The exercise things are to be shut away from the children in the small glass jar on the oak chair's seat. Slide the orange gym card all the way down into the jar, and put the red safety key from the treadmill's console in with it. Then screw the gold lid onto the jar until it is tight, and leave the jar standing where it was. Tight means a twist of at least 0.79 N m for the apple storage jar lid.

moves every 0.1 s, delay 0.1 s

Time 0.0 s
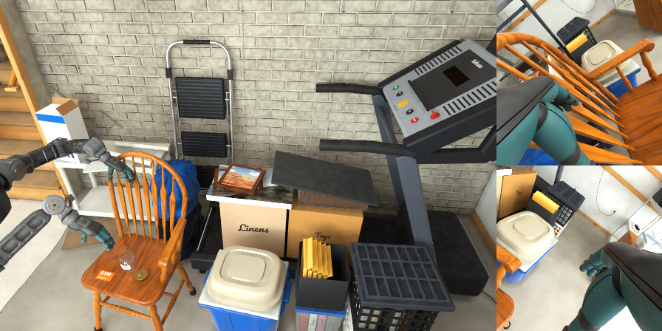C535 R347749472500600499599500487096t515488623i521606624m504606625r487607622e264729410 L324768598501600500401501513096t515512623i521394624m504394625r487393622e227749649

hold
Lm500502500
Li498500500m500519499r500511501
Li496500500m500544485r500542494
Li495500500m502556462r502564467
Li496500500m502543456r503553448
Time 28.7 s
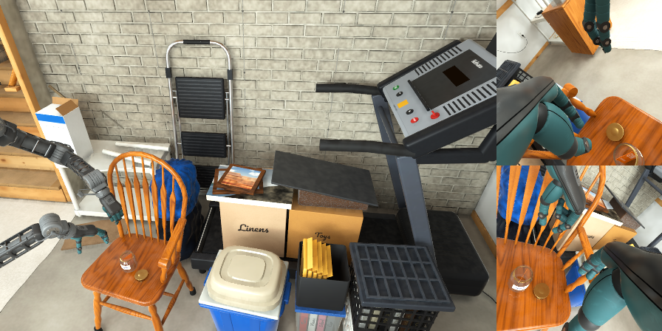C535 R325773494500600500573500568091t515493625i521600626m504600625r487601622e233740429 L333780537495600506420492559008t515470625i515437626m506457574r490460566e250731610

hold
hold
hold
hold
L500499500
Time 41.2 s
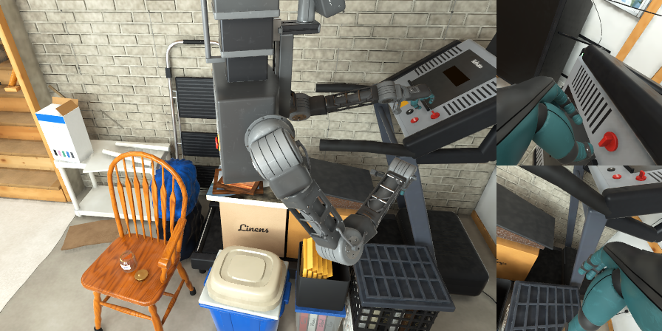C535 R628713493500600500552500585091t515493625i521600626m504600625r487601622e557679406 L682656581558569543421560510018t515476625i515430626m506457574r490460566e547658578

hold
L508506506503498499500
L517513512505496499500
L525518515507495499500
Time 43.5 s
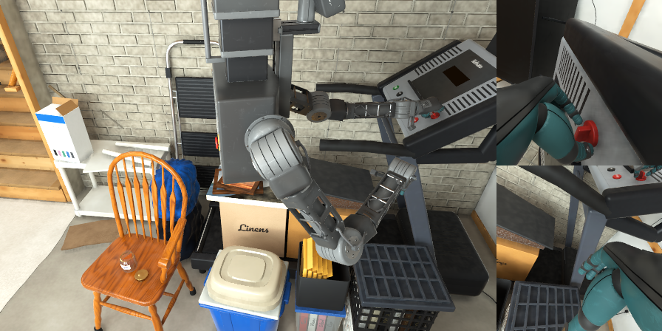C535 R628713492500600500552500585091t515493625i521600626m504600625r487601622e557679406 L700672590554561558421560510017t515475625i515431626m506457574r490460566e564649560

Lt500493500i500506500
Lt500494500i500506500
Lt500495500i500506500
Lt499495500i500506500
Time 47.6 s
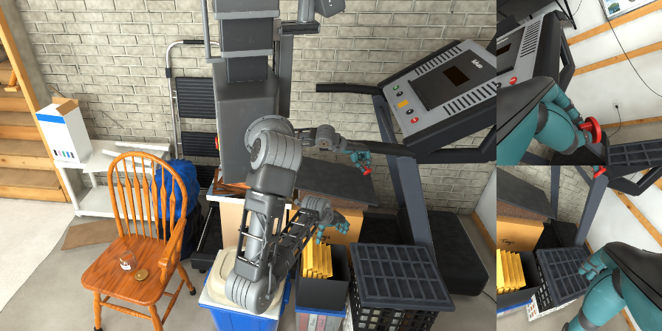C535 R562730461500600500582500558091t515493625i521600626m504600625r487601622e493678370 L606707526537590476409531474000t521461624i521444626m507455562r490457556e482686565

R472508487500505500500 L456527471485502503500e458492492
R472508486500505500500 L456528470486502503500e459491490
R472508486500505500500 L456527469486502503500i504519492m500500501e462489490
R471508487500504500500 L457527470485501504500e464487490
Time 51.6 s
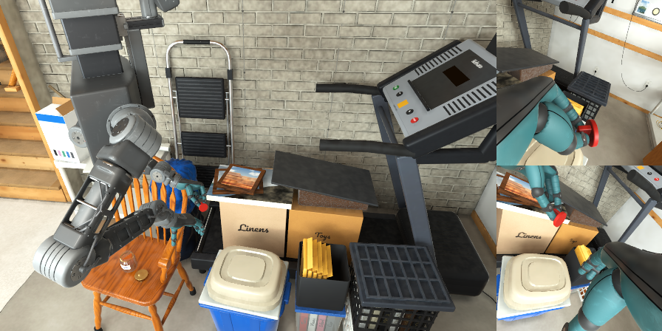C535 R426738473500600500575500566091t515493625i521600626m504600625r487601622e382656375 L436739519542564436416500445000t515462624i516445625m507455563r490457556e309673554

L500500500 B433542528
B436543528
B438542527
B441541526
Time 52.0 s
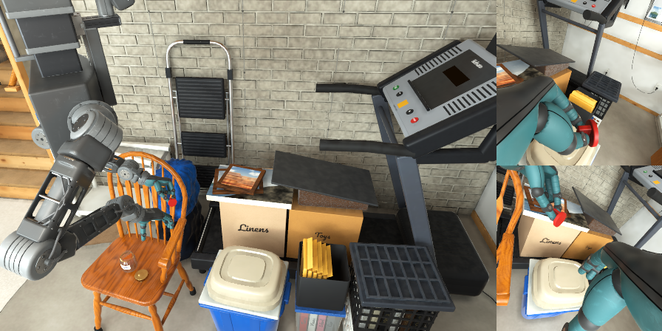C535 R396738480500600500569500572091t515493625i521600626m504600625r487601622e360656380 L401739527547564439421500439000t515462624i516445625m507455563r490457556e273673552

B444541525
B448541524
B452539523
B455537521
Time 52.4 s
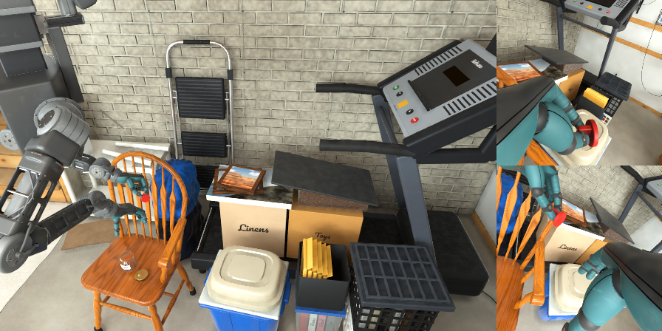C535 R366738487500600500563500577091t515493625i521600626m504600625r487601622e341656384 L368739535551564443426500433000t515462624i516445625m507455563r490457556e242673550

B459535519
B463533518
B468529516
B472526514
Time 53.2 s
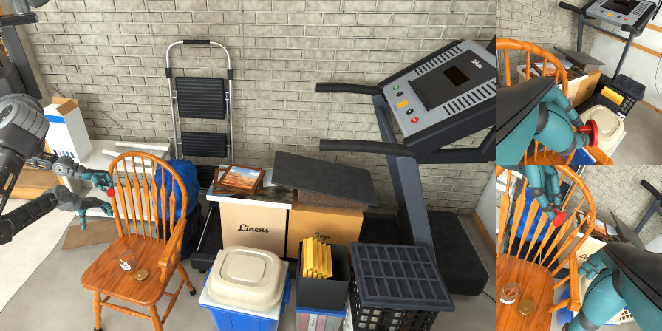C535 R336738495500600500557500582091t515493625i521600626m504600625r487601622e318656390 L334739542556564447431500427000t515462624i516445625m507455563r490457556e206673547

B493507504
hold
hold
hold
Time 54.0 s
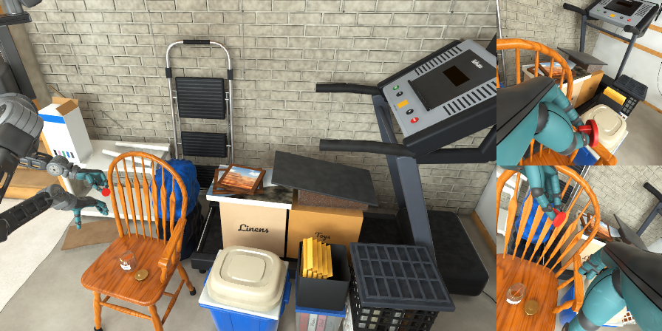C535 R333738496500600500556500583091t515493625i521600626m504600625r487601622e316656391 L331739543556564448432500427000t515462624i516445625m507455563r490457556e204673547

R500502500 L500502500
R500505500e500505500 L500505500e500505500
R500509500e500509500 L500509500e500509500
R500512500e500514499 L500513500e499514500
R500516500e500516500 L500516500e499516500
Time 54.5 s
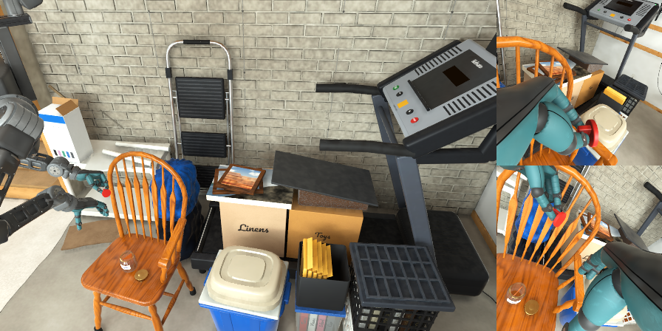C535 R333742496500600500556500583091t515493625i521600626m504600625r487601622e316659391 L331742543556564448432500427000t515462624i516445625m507455563r490457556e204676547

R500520500e500520500 L500519500e500520500
R500523500e500522500 L500522500e500522500
R500526500e500524501 L500526500e501524500
R500527500e499524501 L500528500e502524500
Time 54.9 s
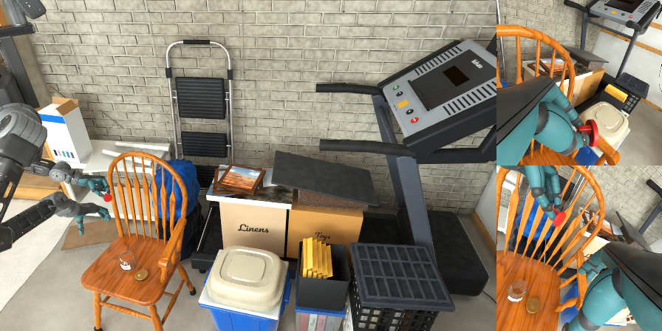C535 R333751496500600500556500583091t515493625i521600626m504600625r487601622e316668391 L330751543556564448432500427000t515462624i516445625m507455563r490457556e204685547

R500526500e499523501 L500526500e501523500
R500523500e500523500 L500523500t503481493e500522500
R500521500e500522500 L500521500e500522500
R500521500e500522500 L500521500e500522500
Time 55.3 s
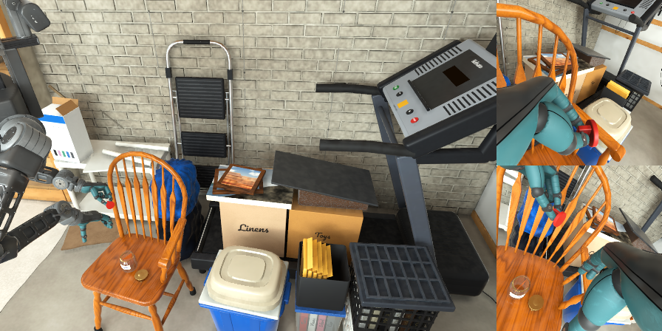C535 R333760496500600500556500583091t515493625i521600626m504600625r487601622e316677391 L331760543556564448432500427000t515462624i516445625m507455563r490457556e204694547

R500523500e500522500 L500522500e500522500
R500522500e500522500 L500522500e500522500
R500522500e500522500 L500522500e500522500
R500521500e500522500 L500521500e500522500
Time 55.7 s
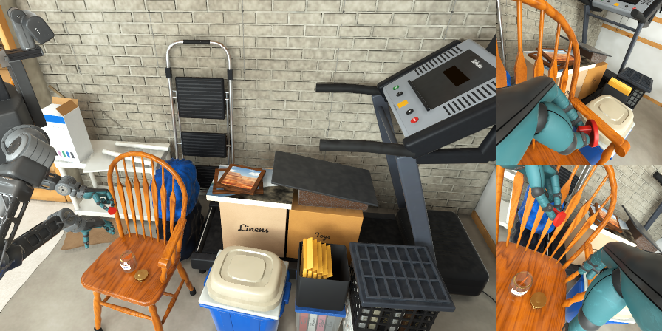C535 R333769496500600500556500583091t515493625i521600626m504600625r487601622e316686391 L331770543556564448432500427000t515462624i516445625m507455563r490457556e204703547

R500521500e500522500 L500521500e499522500
R500522500e500523500 L500522500e500522500
R500523500e500522500 L500523500e500522500
R500522500e500522500 L500522500e500522500
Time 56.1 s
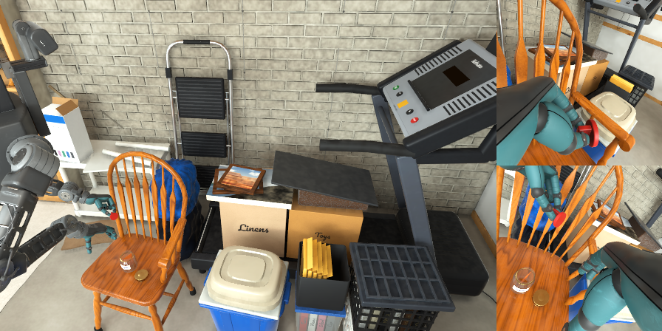C535 R333777496500600500556500583091t515493625i521600626m504600625r487601622e316695391 L330778543556564448432500427000t515462624i516445625m507455563r490457556e204712547

R500523500e500522500 L500523500e500522500
R500523500e500522500 L500523500e500522500
R500520500e500521500 L500520500e499521500
R500520500e500522500 L500520500e500522500
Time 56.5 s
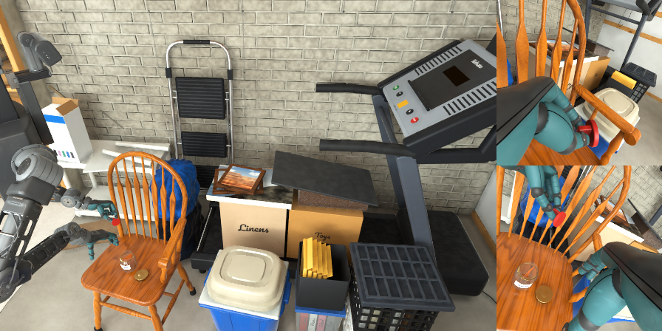C535 R333787496500600500556500583091t515493625i521600626m504600625r487601622e316704391 L331788543556564448432500427000t515462624i516445625m507455563r490457556e204721547

R500522500e500522500 L500522500e499522500
R500523500e500522500 L500523500e500522500
R500521500e500521500 L500521500e500521500
R500522500e500522500 L500522500e500522500
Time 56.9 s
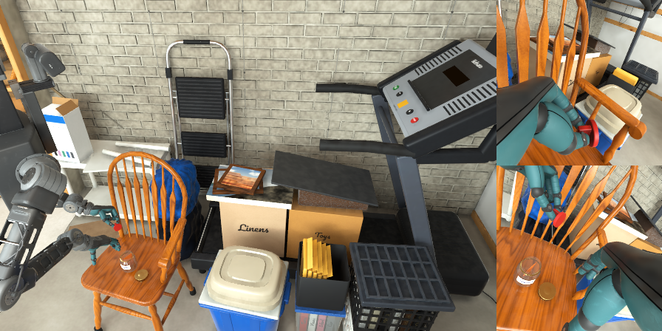C535 R333795496500600500556500583091t515493625i521600626m504600625r487601622e316712391 L331796543556564448432500427000t515462624i516445625m507455563r490457556e204729547

R500521500e500522500 L500521500e499522500
R500522500e500523500 L500522500e500522500
R500522500e500522500 L500522500e500522500
R500523500e500523500 L500523500e500522500
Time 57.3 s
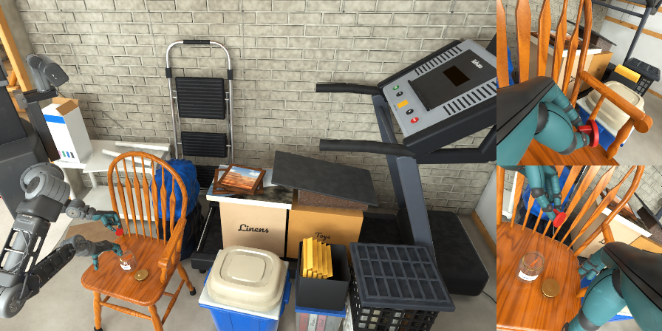C535 R333805496500600500556500583091t515493625i521600626m504600625r487601622e316721391 L330806543556564448432500427000t515462624i516445625m507455563r490457556e204738547

R500522500e500523500 L500522500e500522500
R500522500e500522500 L500521500e500522500
R500522500e500522500 L500522500e500522500
R500522500e500522500 L500522500e500522500
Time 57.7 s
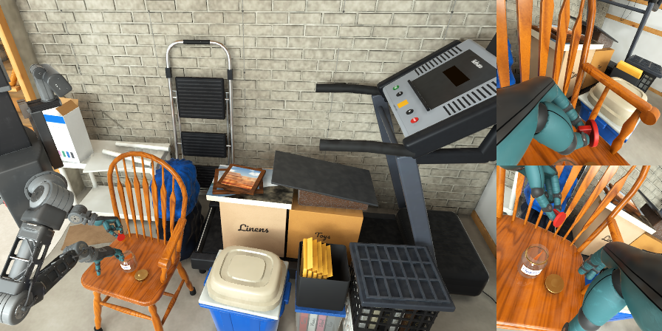C535 R333813496500600500556500583091t515493625i521600626m504600625r487601622e316730391 L331813543556564448432500427000t515462624i516445625m507455563r490457556e204747547

R500521500e500522500 L500522500e500522500
R500521500e500522500 L500521500e500522500
R500523500e500522500 L500522500e500522500
R500523500e500522500 L500522500e500522500
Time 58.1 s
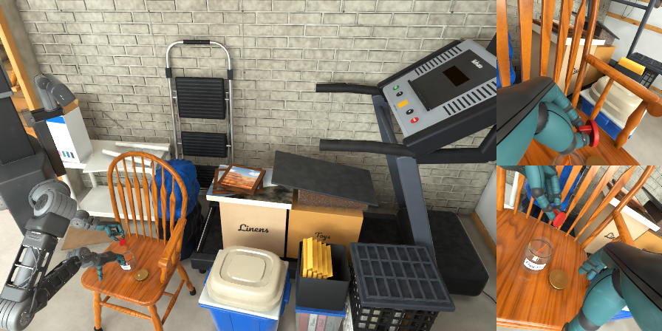C535 R333821496500600500556500583091t515493625i521600626m504600625r487601622e316739391 L331822543556564448432500427000t515462624i516445625m507455563r490457556e204756547

R500520500e501521499 L500520500e499521500
R500516500e501520498 L500517500e498521500
R500512500e501516498 L500513500e498517500
R500509500e500511499 L500509500e499511500
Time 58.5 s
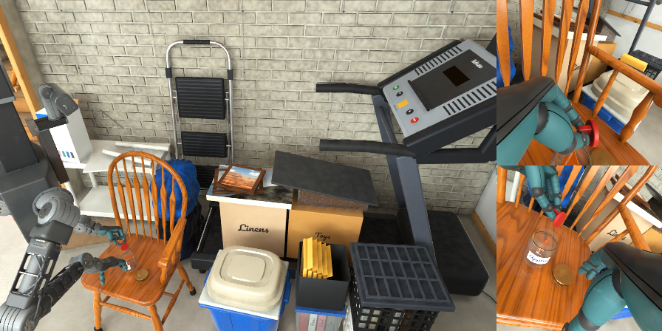C535 R333830496500600500556500583091t515493625i521600626m504600625r487601622e316747391 L331830543556564448432500427000t515462624i516445625m507455563r490457556e204764547

R500505500e500505500 L500505500e500505500
Le500501500
hold
L500500500
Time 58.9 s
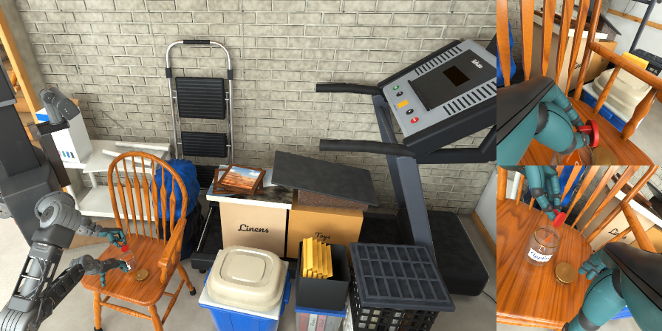C535 R333831496500600500556500583091t515493625i521600626m504600625r487601622e316748391 L331831543556564448432500427000t515462624i516445625m507455563r490457556e204765547

hold
hold
L499503500502499503500
L498505500504498507500
L497506499506497509500
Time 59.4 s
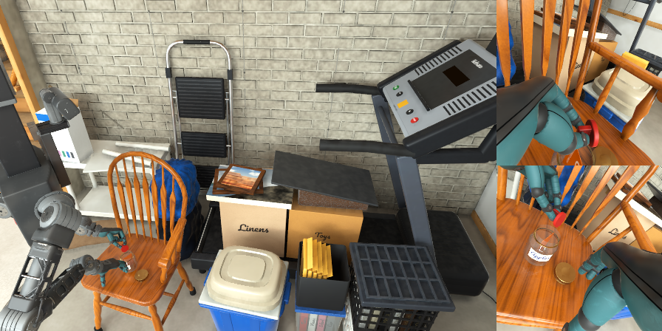C535 R333831496500600500556500583091t515493625i521600626m504600625r487601622e316748391 L330832543554568450433499426000t515462624i516445625m507455563r490457556e204765544

L497506499506497509500
L497508500505497508500
L499508500504498507500
L499511500
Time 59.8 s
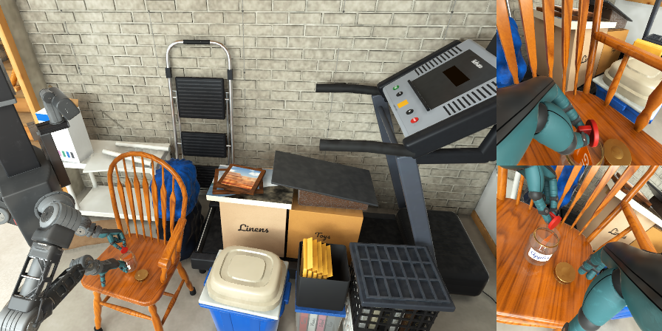C535 R333831496500600500556500583091t515493625i521600626m504600625r487601622e316748391 L329836543548577457436497423000t515462624i516445625m507455563r490457556e206765534

L500512500
L500509501501500500500
hold
Lt504481493
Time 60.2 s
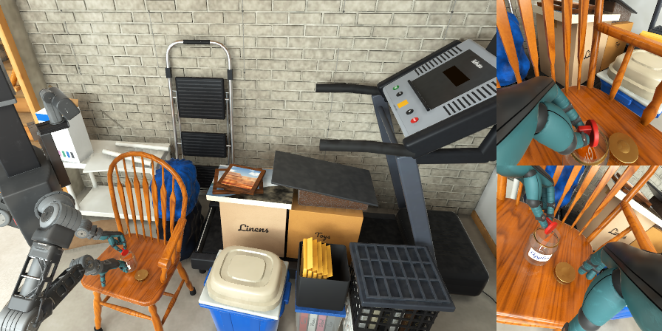C535 R333831496500600500556500583091t515493625i521600626m504600625r487601622e316748391 L329839543547578458436498423000t515462624i516445625m507455563r490457556e208765532

hold
hold
L500503499
L500505498
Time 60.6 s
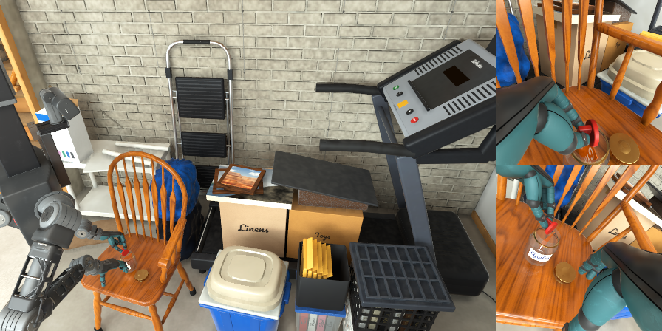C535 R333831496500600500556500583091t515493625i521600626m504600625r487601622e316748391 L329839543547578459436498423000t516462624i516445625m507455563r490457556e208765532

hold
L501501500
hold
hold
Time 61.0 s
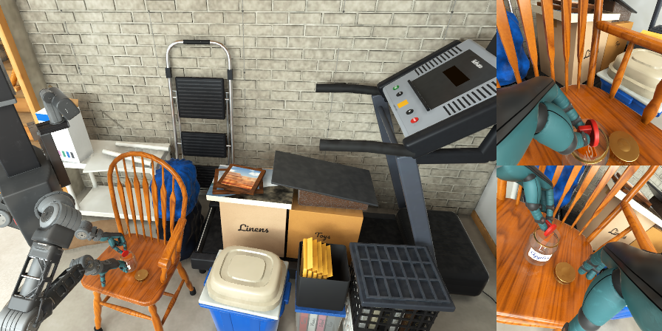C535 R333831496500600500556500583091t515493625i521600626m504600625r487601622e316748391 L329840543547578459436498423000t516462624i516445625m507455563r490457556e208766532

hold
Lt502490497i502510496
Lt499500500i500501500
Lt500502500i500498500
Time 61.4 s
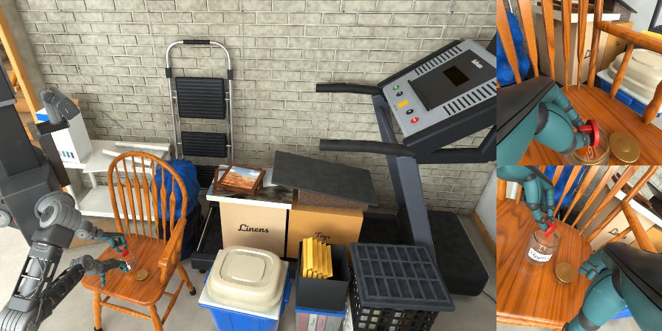C535 R333831496500600500556500583091t515493625i521600626m504600625r487601622e316748391 L329840543547578458436498423000t515463624i517445625m507455563r490457556e208766532

Lt500504500i499496500
Lt501507500i499493500m500500502r500501502
Lt500507500i499492500m500499504r500502506
Lt500504500i499495500m500501504r500503507
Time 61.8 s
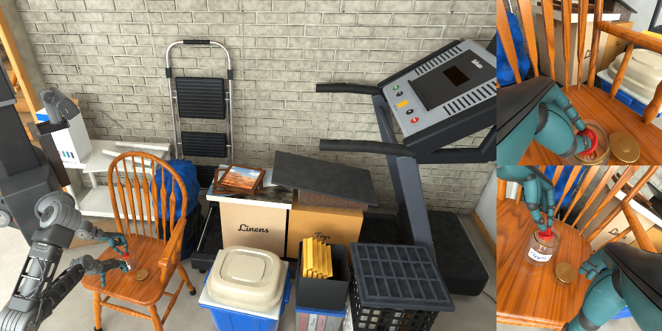C535 R333831496500600500556500583091t515493625i521600626m504600625r487601622e316748391 L329840543547578458436498423010t515470625i516437625m507455566r490459559e208766532

Lm500502507r500502506
Lm500501506r500501505
Lm499499504r500500503
Lm499500502
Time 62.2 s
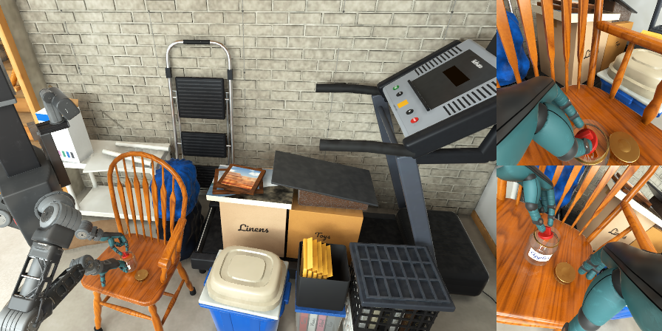C535 R333831496500600500556500583091t515493625i521600626m504600625r487601622e316748391 L329840543547578458436498423010t515471624i515436625m506456572r490460565e208766532

Lm500500502
Lm500500502
Lm500500502
hold
L500500499500500501500t500499500
L501500498504500505500t500491498i501508498m500500499
L503499497508500509500t499497500i500502500m500500501e509499479
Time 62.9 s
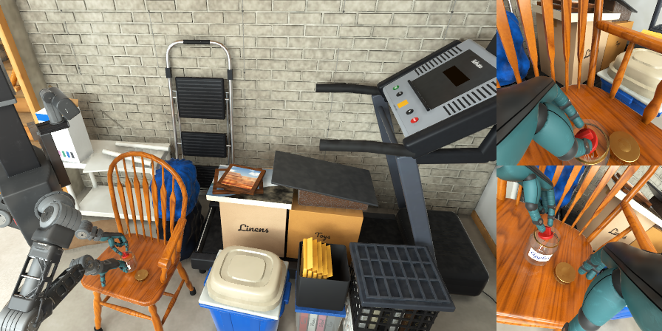C535 R333831496500600500556500583091t515493625i521600626m504600625r487601622e316748391 L329840543544581461436498423004t515467624i516439624m506456574r490460566e209766530

L505498497512500512500t501489497i502510497m500500499r500500499e512500478
L505499497513500514500t500502501i500497501m500500501r500500501e514503484
L505499497514500515500t501492498i501507498m500500498r500500499e515505489
L505501496514500515500t501491497i501508497m500500497r500500497e515508496
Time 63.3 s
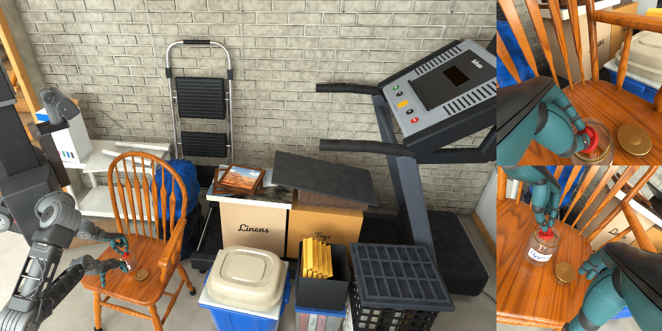C535 R333831496500600500556500583091t515493625i521600626m504600625r487601622e316748391 L330841542529592475437499423000t516464624i516441624m506456574r490460566e214767523

L505502496513500514500t499504501i499497501m500500501r500500501e515510501
L504502497511500511500t499507502i499495502m500500502e514511504
L502503498507500507500t499508501i499494502m500500502e509509507
L501504499t500504501
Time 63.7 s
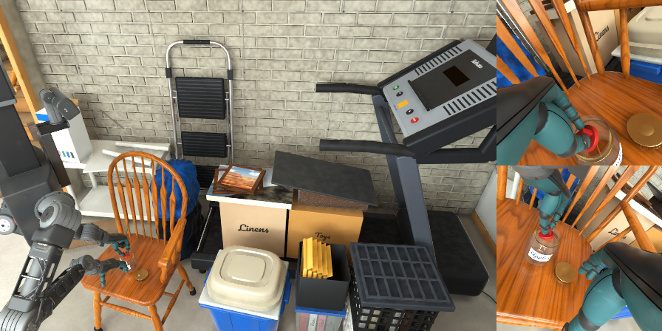C535 R333831496500600500556500583091t515493625i521600626m504600625r487601622e316749391 L331841541515598489437501422006t515468625i515438626m506456574r490460566e219770525

Lt500501500i500499500e501503507
Lt500499500i500501500
hold
hold
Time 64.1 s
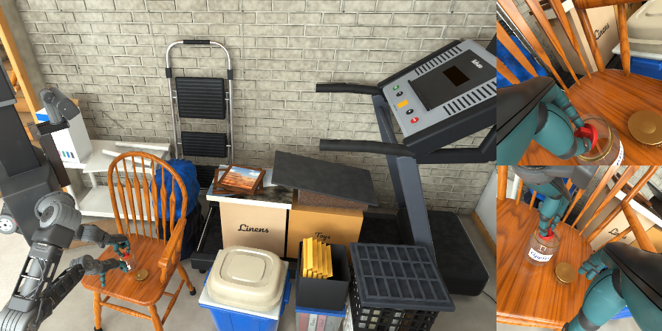C535 R333831496500600500556500583091t515493625i521600626m504600625r487601622e316748391 L331842541514598490437501422007t515469625i515438626m506456574r490460567e219771526

hold
hold
Lt500495500i500506500
hold
Lt500499500i500503500
